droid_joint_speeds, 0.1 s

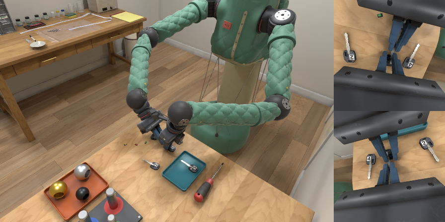R joints 81 7 -89 53 -59 57 -62, 972 217 17, -6 71 -71, 100 8 0, 6. L joints 62 29 -46 70 67 -99 -58, 977 249 19, 2 -22 -97, -100 -6 -1, 14. Torso joints 564. Camera 1428 660 726, -55 -52 -65, -70 71 3

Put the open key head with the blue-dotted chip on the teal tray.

[0.00, 0.00, 0.00, 0.00, 0.00, 0.00, 0.00, 1.00, 0.00, 0.00, 0.00, 0.00, 0.00, 0.00, 0.00, 0.85, 0.000]
